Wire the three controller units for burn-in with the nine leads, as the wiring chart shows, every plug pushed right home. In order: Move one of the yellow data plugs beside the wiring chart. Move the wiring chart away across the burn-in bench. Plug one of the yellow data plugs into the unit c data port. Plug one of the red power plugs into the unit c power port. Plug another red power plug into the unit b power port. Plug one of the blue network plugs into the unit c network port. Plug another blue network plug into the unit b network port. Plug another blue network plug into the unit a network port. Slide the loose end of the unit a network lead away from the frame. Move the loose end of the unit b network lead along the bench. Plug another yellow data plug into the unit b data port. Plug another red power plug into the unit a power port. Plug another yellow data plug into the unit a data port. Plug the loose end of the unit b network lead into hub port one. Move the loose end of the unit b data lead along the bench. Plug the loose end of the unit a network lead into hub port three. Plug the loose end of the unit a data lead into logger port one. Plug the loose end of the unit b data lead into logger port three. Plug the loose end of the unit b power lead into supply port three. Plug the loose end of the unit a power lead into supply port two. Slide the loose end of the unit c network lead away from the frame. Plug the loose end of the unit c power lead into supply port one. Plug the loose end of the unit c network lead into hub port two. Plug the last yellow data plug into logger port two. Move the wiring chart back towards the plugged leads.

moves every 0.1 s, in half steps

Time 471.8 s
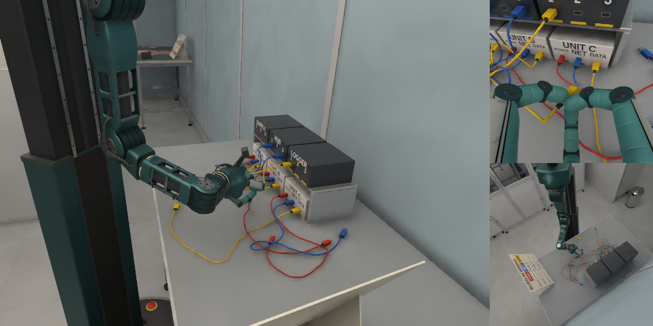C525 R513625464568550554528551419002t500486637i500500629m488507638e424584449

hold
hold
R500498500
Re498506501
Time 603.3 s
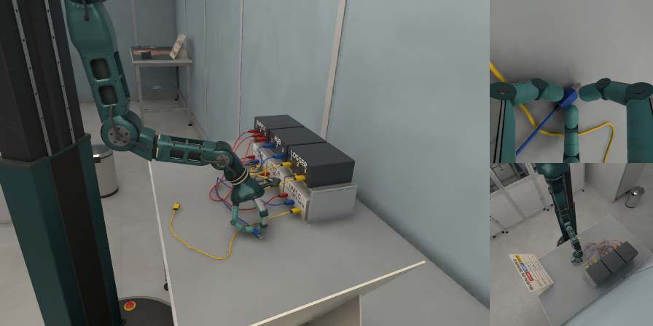C525 R514648444531580449447470421020t500480637i517510637m486508634e424577450

R496516501
Rt500505500i495497500m501499503
hold
R501510502t500505500
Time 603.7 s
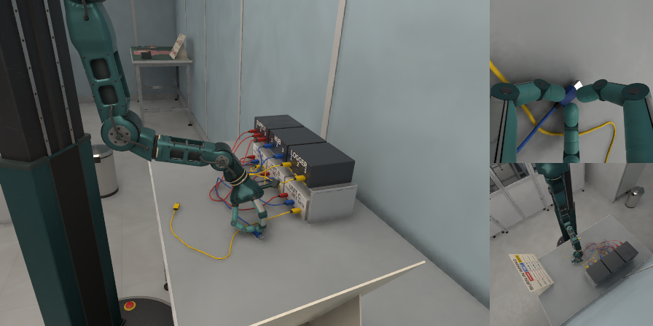C525 R513649444531580448446470421013t500482638i513508637m490506632e424577450

Rt500500499i495497500m500500505
Ri495497500
hold
Ri495497499m500500504
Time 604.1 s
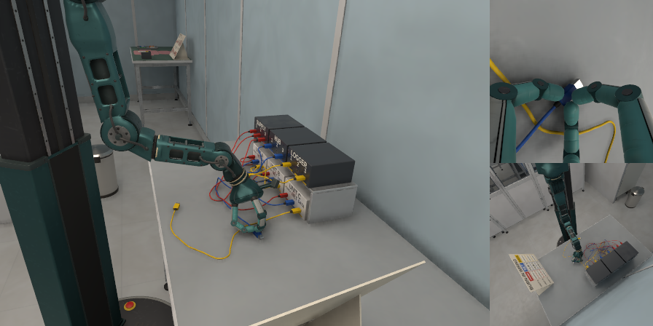C525 R513649444531580448446470421009t500481638i508505637m491505632e424577450

Ri495497500m501500504
hold
hold
Ri498499499
Rm501499503
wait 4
Rt500505497i495497496m500500501
Rt500509495i490494492m505497498
Rt500513492i485492487m510494494
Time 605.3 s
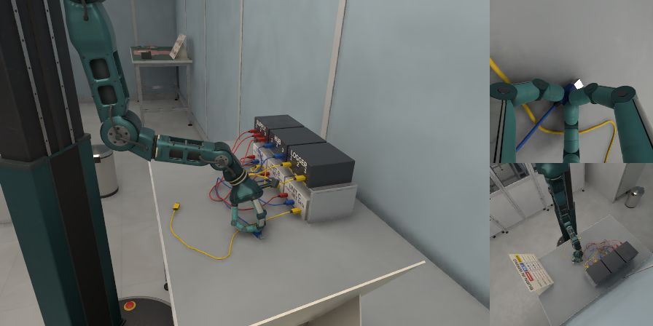C525 R513649444531580448446470421006t500481637i504503637m491505633e424577450

Rt500514491i486492487m512493493
hold
hold
hold
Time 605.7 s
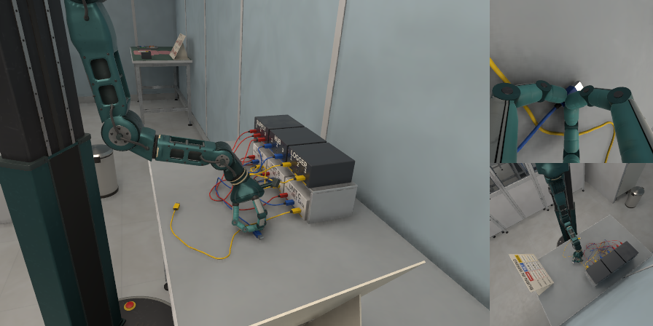C525 R514648445531580448446470421000t500486636i501500633m491505633e424577450

Ri489494491
R495514497
hold
R497512499497500505500
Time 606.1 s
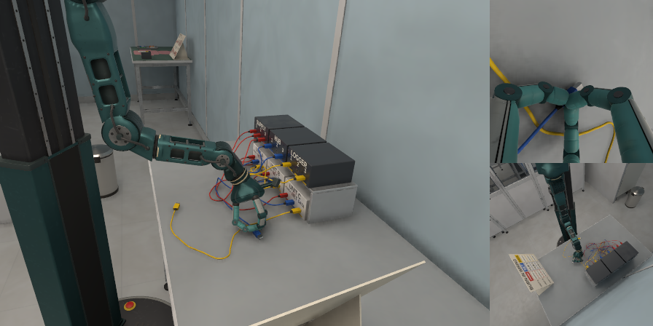C525 R514648445531580448446470421000t500488635i501500634m491505633e425577450

R498506501495500510500
R500502500493500513500
R500502500493500513500t500508495m514492492
R497500499495500510500t500507496i490494491m512493493
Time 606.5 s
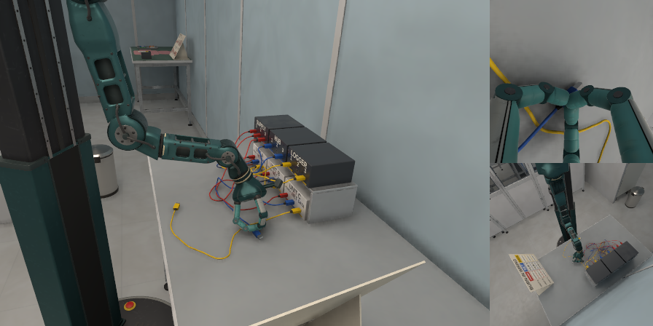C525 R514648445526580445449463423000t500488634i501500634m491505634e428576451

Rt500503498i498499496m506496497
R497500497t500499501i507504501m500500501
Rt500498502i511506502m497502502
hold
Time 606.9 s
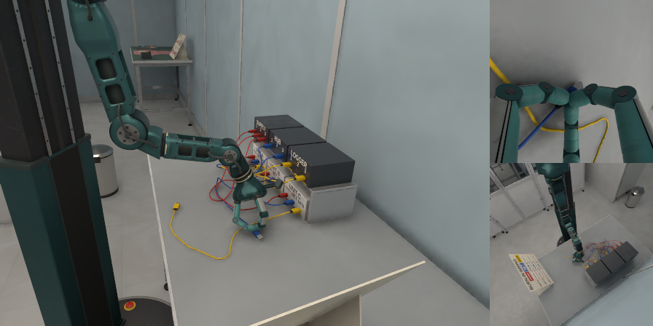C525 R513648445524579444449461423003t500488635i506504635m491505635e429576451

hold
Rt500499501m498501502
hold
hold
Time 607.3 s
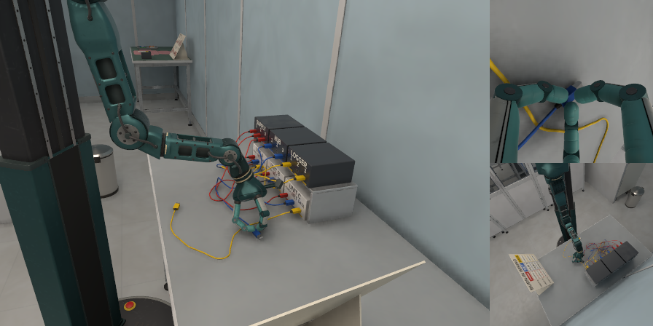C525 R513648445524579444449461423010t500486637i512507637m489506636e429576451

Rm498501502
R500496500501500497500
R497486499504500492500t500500499
R492482494510502491500t500495499i504503500m494503501
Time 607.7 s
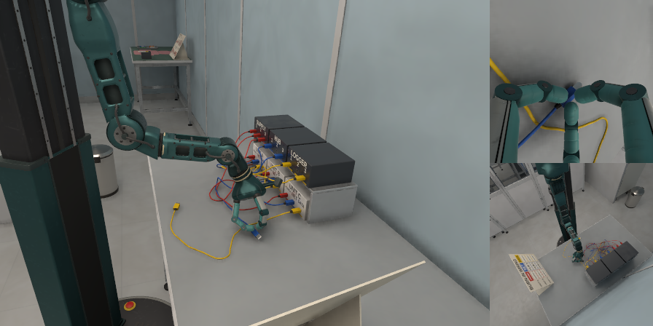C525 R513646444526580446448464422011t500486637i512507637m487507637e427576451

R483484486517502493500m496502500
R476488482517500495500t500496500m497502499
R473494481
R479502486503500497500
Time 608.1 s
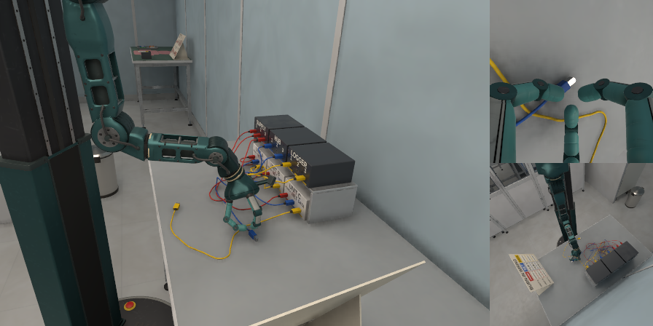C525 R508644441528584453447473420020t500481636i516509637m484509637e419577449

R487506492503500495500
R494506495
hold
hold
hold
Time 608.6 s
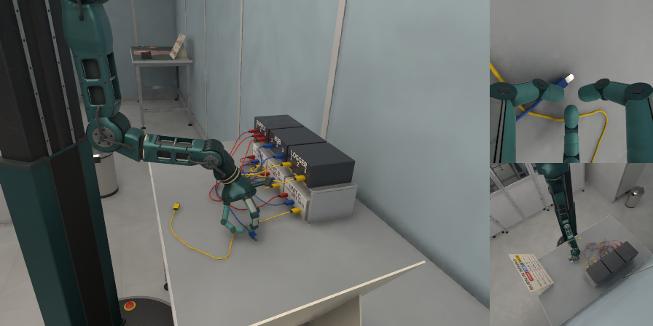C525 R507645440530584454446475419021t500481637i516509637m484509637e416577449

R500506500
R500510500
R500510500
R500506500
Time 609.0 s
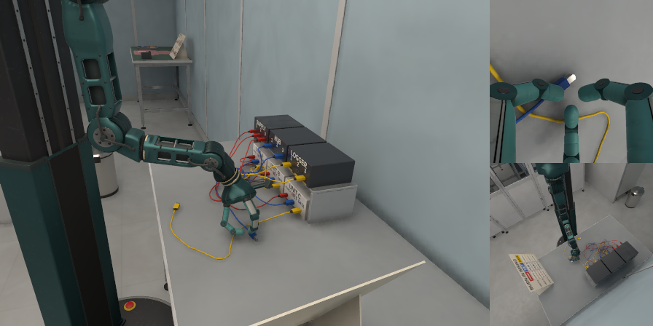C525 R507647440530584454446475419021t500481636i516509637m484509637e416577449

R500504500
hold
R501502502501500497500
R505500503503500495500
R508500504504500492500
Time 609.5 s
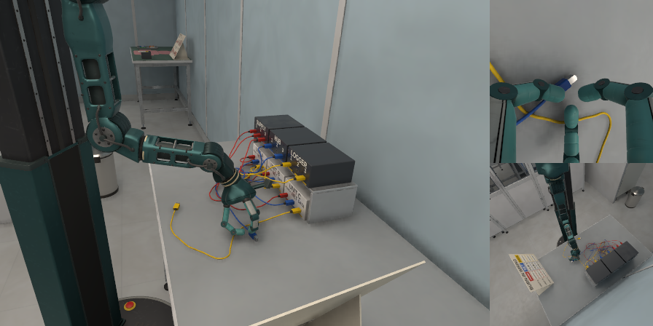C525 R508647441532584455446477419020t500482636i516509637m484509637e416577449

R508500504504500492500
R508500504506500492500
R508500504506500492500
R508502504505500490500
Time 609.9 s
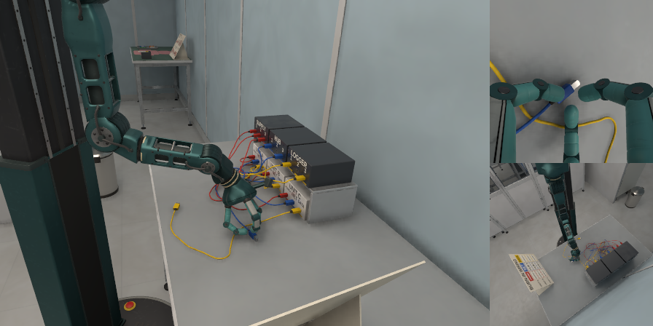C525 R509647442536583458445483418021t500481636i516509637m484509637e415577449

R509502503503500491500
R509502503504500492500
R508504506505500494500
R508506504503500495500
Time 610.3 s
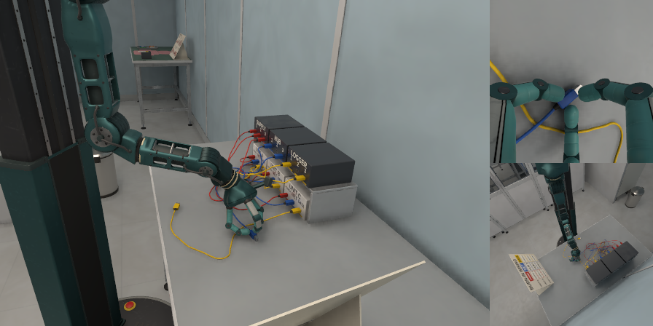C525 R511648443541582461444489418021t500481636i516509637m484509637e415577449

R506504505
R506502505
R503504503
hold
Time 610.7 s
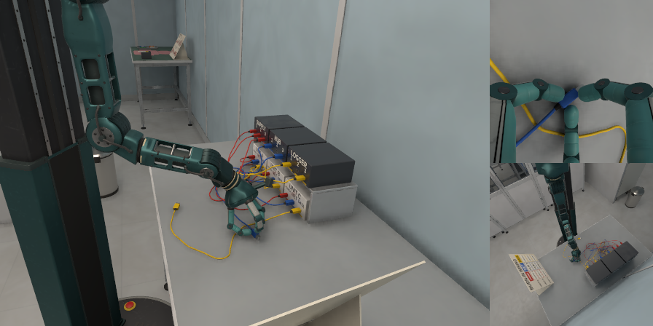C525 R512648443542582461444490418020t500481636i516509637m484509637e416577449

hold
hold
R500504500495500510500
R499506498488500521500
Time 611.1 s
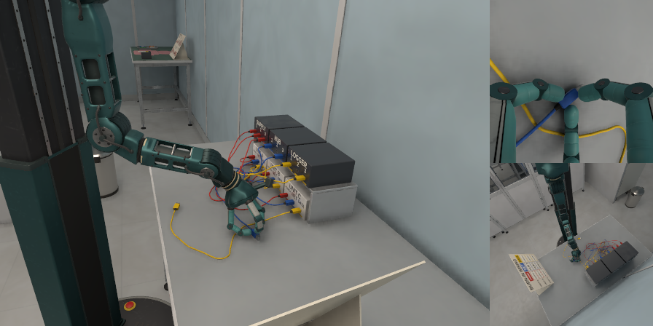C525 R512649443540583460444487418020t500481636i516509637m484509636e417577449

R501506497479500521500
R502504499475500514500
R501502502483500505500
hold
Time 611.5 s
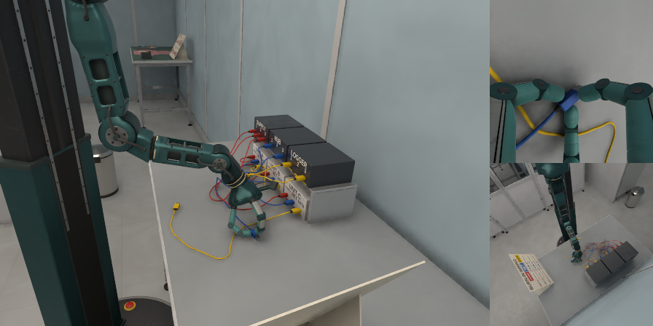C525 R512650443531580448446470421020t500481636i516509637m484509636e423577450

hold
Rt500503500i497498500m502499500
Rt500505500i495497500m504498500
Rt500505500
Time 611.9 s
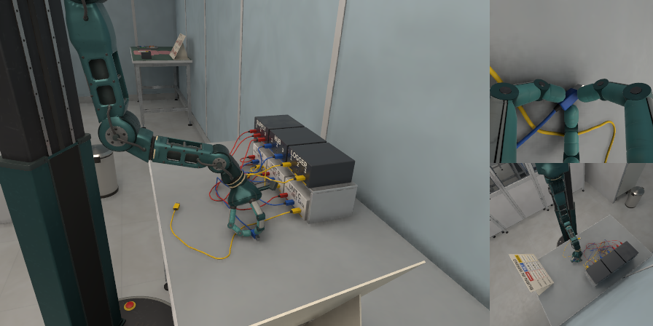C525 R512650443531580448446470421016t500484636i514508637m485509636e423577450

Rt500504500i495497500m504498500
Rt500499500i495497500m500500499
Rt500500499i499500499m501499499
Rt500505496i495497495m507496495
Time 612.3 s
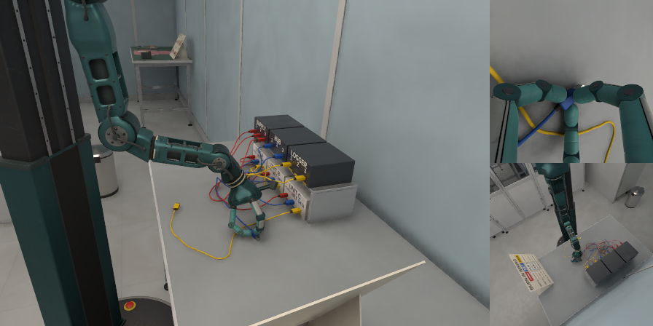C525 R512649443532579448446470421013t500484637i510506637m485508637e423577450

Rt500505497i497498496m506497496
Ri497498498
Rt500505497i498499499m506496496
Ri498499499m507496496
Rt500506496i497498498m508495495
hold
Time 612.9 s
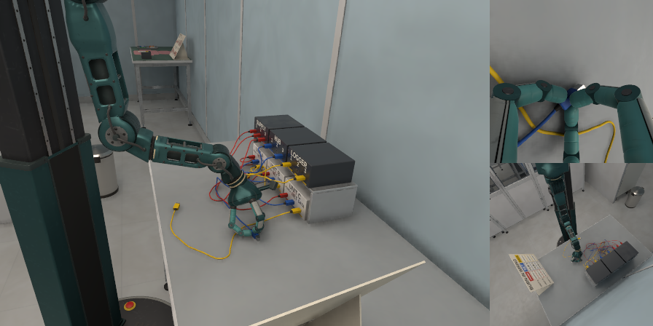C525 R512649443531580448446470421009t500485637i506503633m486508637e423577450

R502500499t500507496i497498498m509494494
R504496501t500508495m510494493
R511494501i497498499m510493493
R520494504t500509494m511493492
R525498507i498498499m512492491
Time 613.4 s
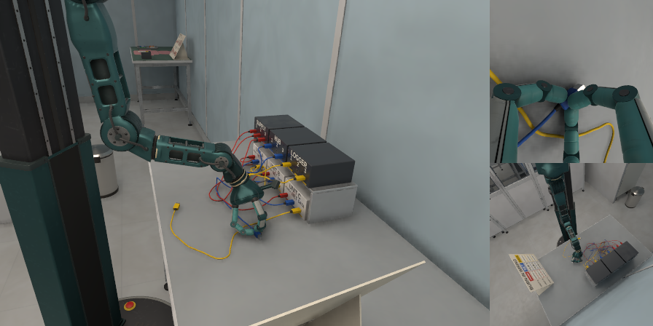C525 R514649443531580448446470421007t500485637i504502631m486508637e424577450

R521502506t500510493m513492490
R514506504m513491489
Rt500511492i497498498m514491488
R503500501500500500500t500508494i498498499m511493492
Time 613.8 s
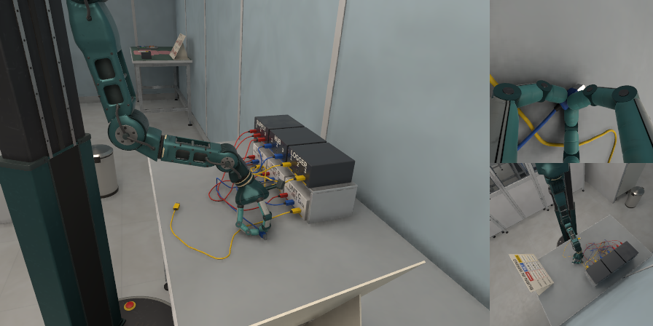C525 R517649444531580448446470421007t500485637i503502631m486508637e428576451

R502498499t500503498i499500500m504497498
Rt500499500i501501501m499500500
Rt500498500i502501501m499501500
Rt500497500i503502501m498501500
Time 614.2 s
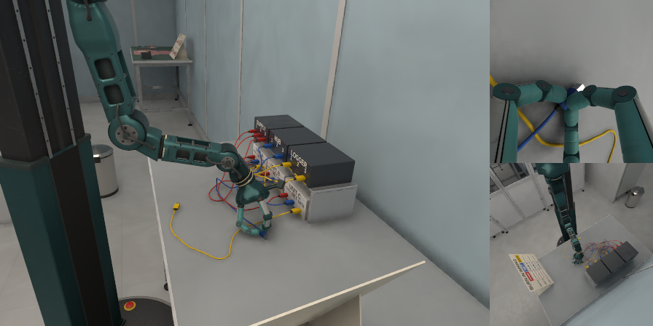C525 R517649444531580448446470421008t500484637i503502631m485508637e428576451

Rt500497500i504502501m497502500
Rt500495500i508505502m495503500
Rt500491499i515509503m491505499
Ri514508503m494504499
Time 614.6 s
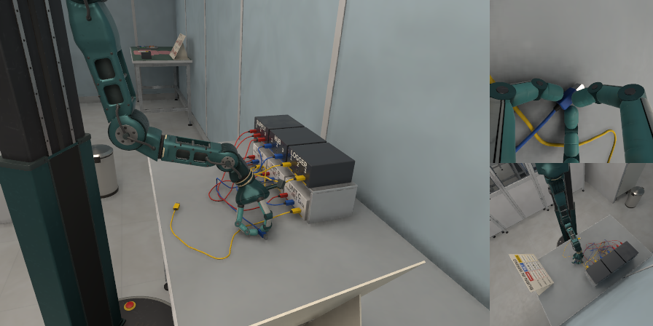C525 R517649444531580448446470421021t500478637i511506633m481511637e428576451

Ri511506503
Rt500499500
Ri503502501
Ri502501501
hold
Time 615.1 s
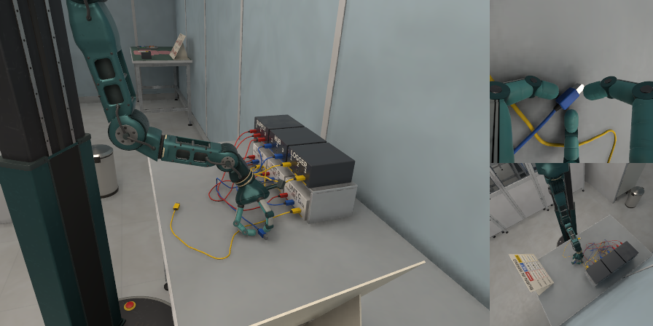C525 R517649444531580448446470421036t500474636i522513636m477513637e428576451

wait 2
R500500494
R500498487
R500498485
R500498487
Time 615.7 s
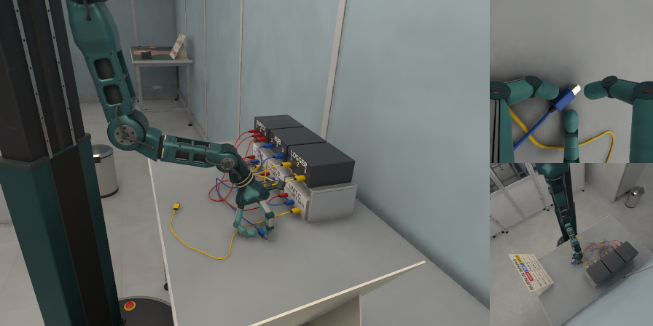C525 R517649442531580448446470421036t500474636i522513636m477513637e428576450

R497496490
R494494494
R492492496
R492492496
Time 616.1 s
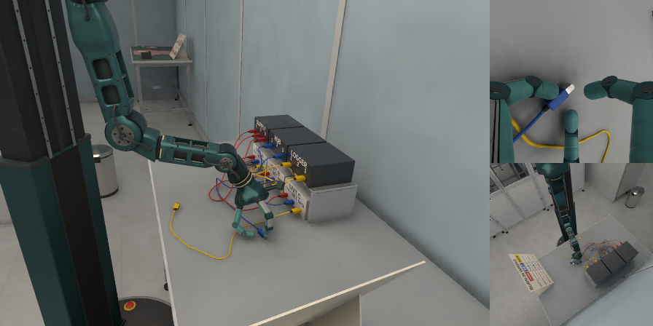C525 R516648441531580448446470421036t500474636i522513636m477513637e426576450

R490494495
R489494493
R489494493
R489496493
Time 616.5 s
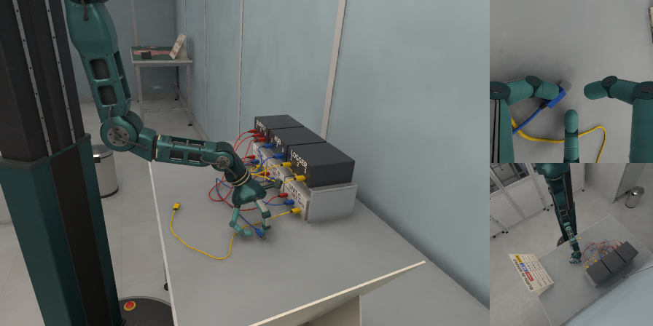C525 R514646440531580448446470421036t500474636i522513636m477513637e424577450

hold
R497500499
R500500500
hold
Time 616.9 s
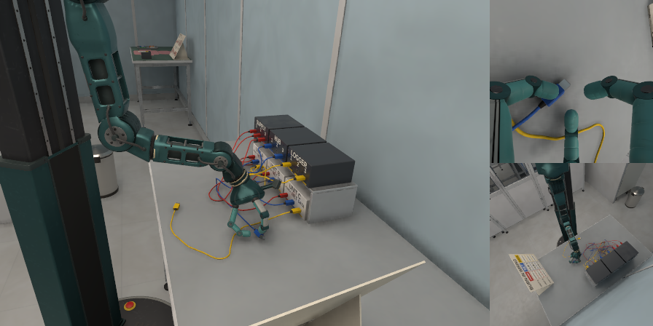C525 R513646439531580448446470421036t500474636i522513636m477513637e423577450

hold
R497500497
R492500496
R490500495
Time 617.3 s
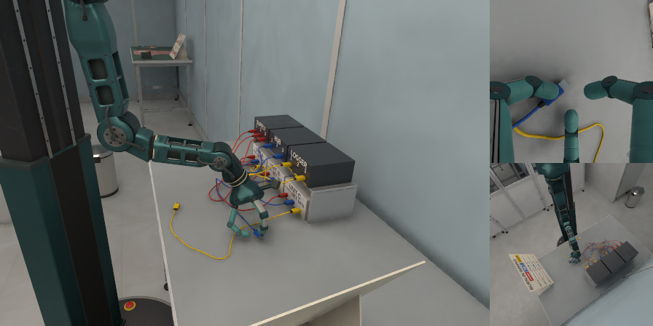C525 R513646438531580448446470421036t500474636i522513636m477513637e422577449

R492500496
R492502496
R494502495
hold
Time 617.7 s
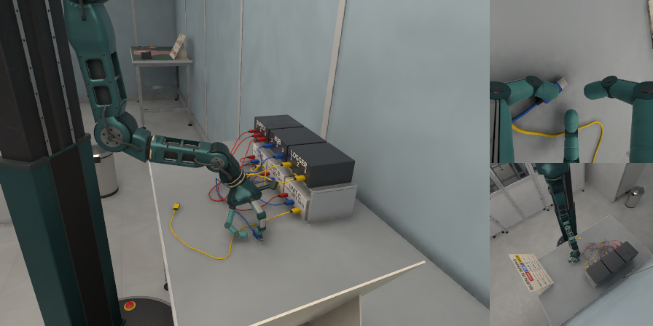C525 R511646438531580448446470421036t500474636i522513636m477513637e420577449

hold
R500496500
R501492502
hold
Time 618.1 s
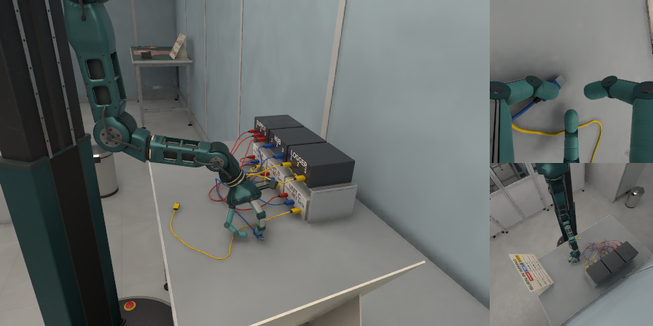C525 R511646438531580448446470421036t500474636i522513636m477513637e420577449

hold
hold
R502502499511494507500t500501499i499499499m501499499
R503504501521488514500t500504498i495497497m506497497
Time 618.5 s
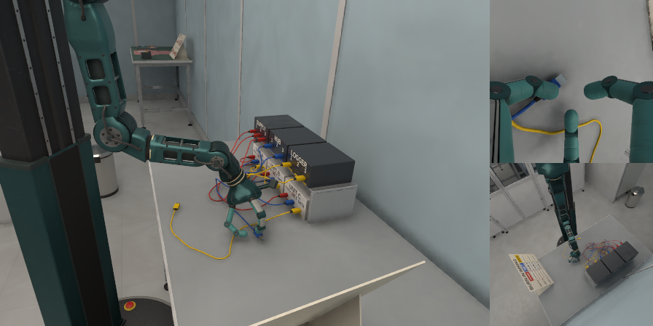C525 R511646438530581451448471420035t500474636i522513636m477513636e421577449

R505504503526484517500t500505500i496498500m504498500
R506506505527482519500i497498501m503498501
R506504505527482521500i497499502m503498502
R506504505525482521500t500503501i496498501m504498501
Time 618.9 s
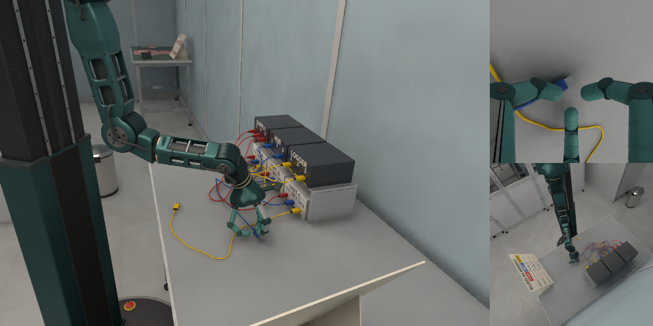C525 R512647439524593471462481410026t500479636i518511636m481511636e428576447

R504506505525480521500i496498500m504497500
R504504505524480522500t500504500i495497500m505497500
R504502505522484523500t500504500m505497500
R504502505519486521500t500504500i497498500
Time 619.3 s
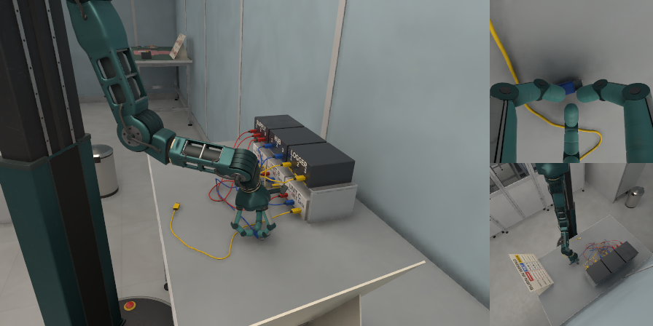C525 R512648441511599489477492403015t500483637i513508637m487508637e439574444

R501504504517488520500t500500499i498499499m502499499
R501502502516490518500t500503497i494497496m505497496
R500500500512494513500t500502500i499500500m500500499
R499500498507498508500t500503499i497498498m503498498
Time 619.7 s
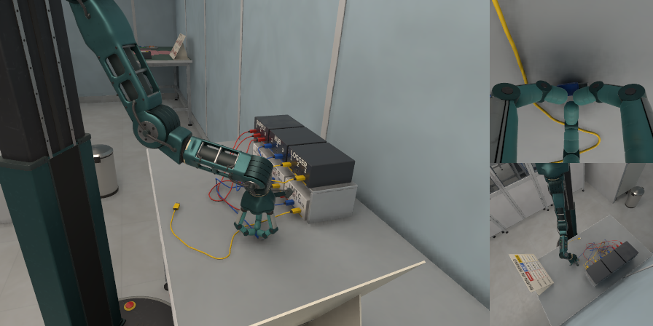C525 R512648442500600501484501401007t500486635i509505635m491505635e449569440

Rt500505498i494497496m506496496
Rt500500501i502501501m498501502
hold
hold
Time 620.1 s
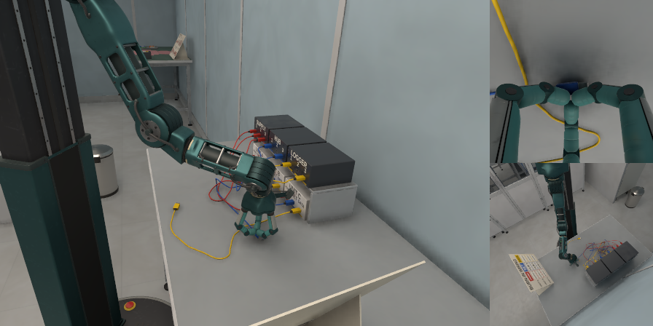C525 R512648442498600502484501401006t500488635i510506635m490506635e451569439

hold
hold
hold
hold
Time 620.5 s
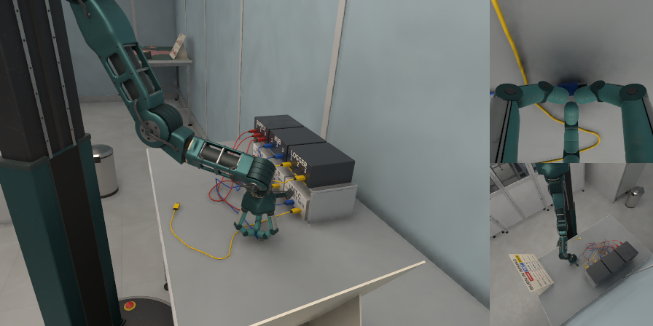C525 R512649442498600501484501401010t500487636i511507636m488507637e451569439

hold
R501502502t500497501i502501501m498501500
R501500502500506500500
R499498504500512500500t500497500i502501500m498501500
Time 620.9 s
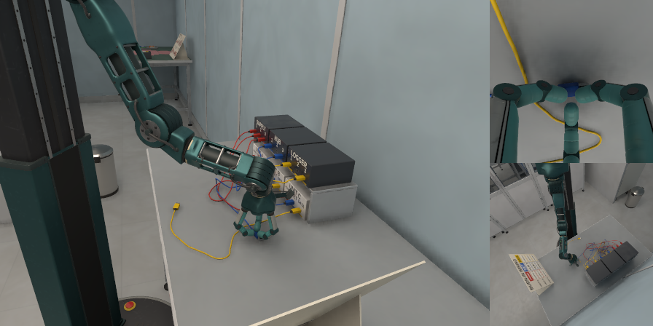C525 R512649442498600502481501402013t500485637i513507637m487507637e450569440

R497498505500516500500t500497500i503502500m497502500
R498500507499518498500i502501500m498501500
R498500507497522497500t500495500i505503500m496502500
R500500508497524497500
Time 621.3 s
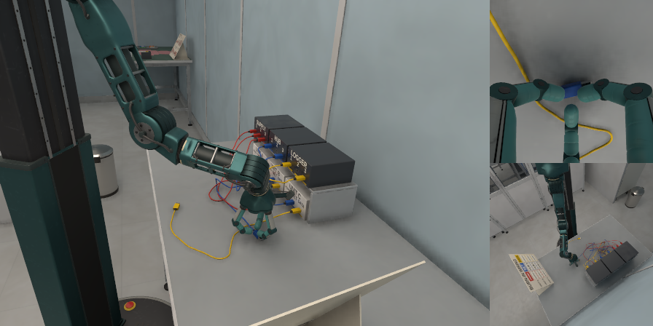C525 R512648443499600500468500405021t500481637i516509636m484509637e446571441

R500502506497522497500
R502502506497518497500i501501500
R501502504497510497500
R503500501497504499500
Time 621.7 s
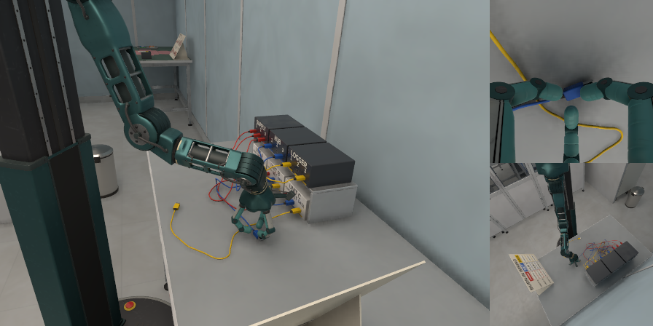C525 R512649444501600499458499409025t500479637i518511636m483510637e442572443

hold
hold
hold
R500502500492508494500
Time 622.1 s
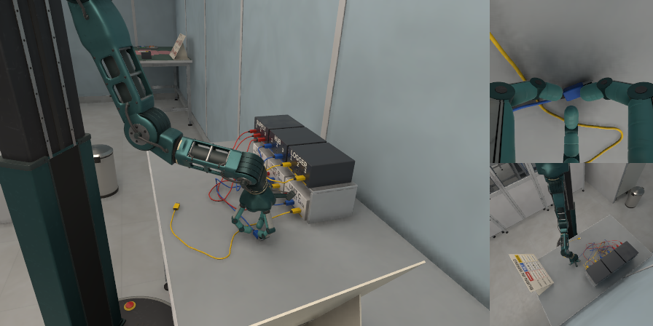C525 R512649444501600498457498410025t500479637i518510636m482510637e442572443

R503504501481514487500
R501506502474514483500
R500506500471508482500
R500506500470504484500
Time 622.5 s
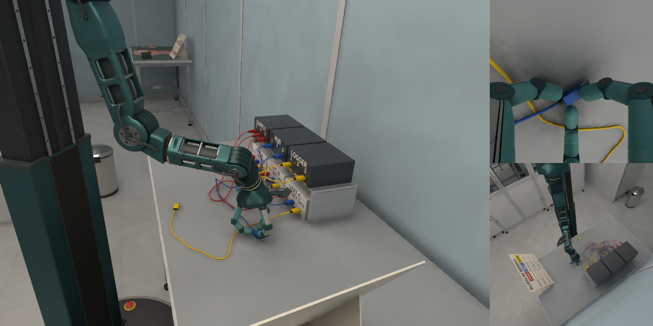C525 R513650444512597479449488415025t500479637i518511636m482510637e434575447

R502506499472500486500
R502504499482500489500
hold
hold
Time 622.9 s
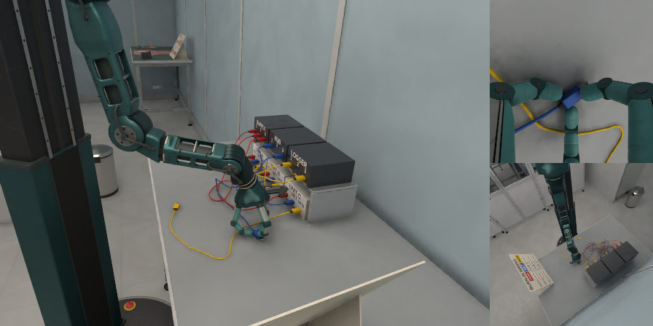C525 R513650443518593469448482417025t500479637i518510636m482510637e430576448

hold
hold
R499498498494498495500
R499498498487496492500
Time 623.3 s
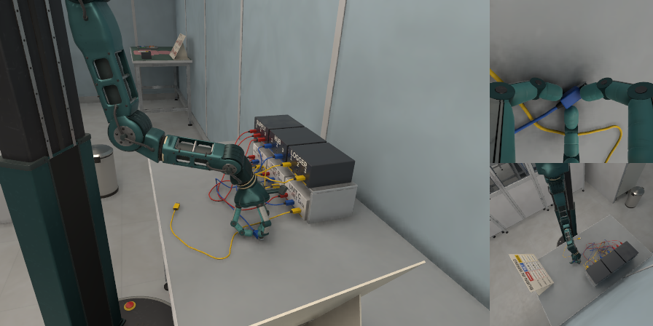C525 R513650443520592466448481417025t500479637i518510636m482510637e430576449

R497500499480496489500
R498500501477498488500
R500498500477500486500
R501498502479500488500
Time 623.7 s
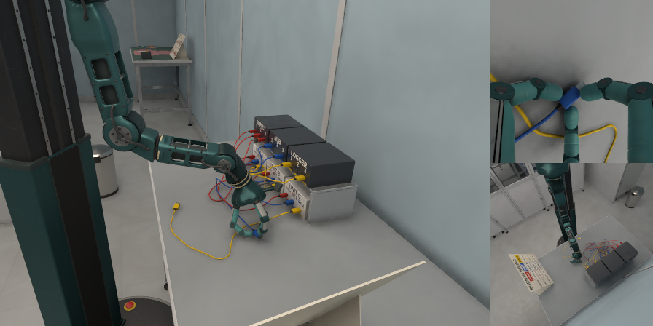C525 R513650443528584453447472420025t500479637i518510636m482510637e426576450

R499502503485500492500
R501502502492500494500
R500502500
hold
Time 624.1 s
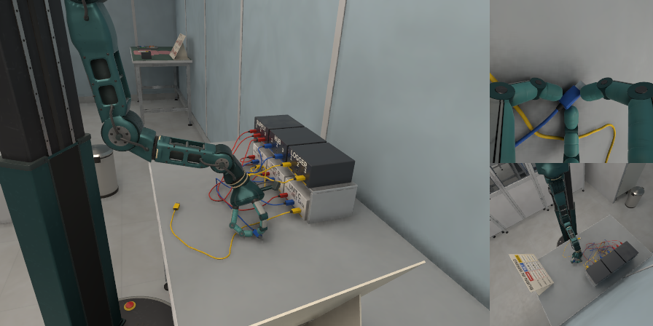C525 R513650443531580448446470421025t500479637i518511636m483510636e424577450

Rm499500500
Rt500506500i496498500m504498500
hold
Rt500502500i498499500
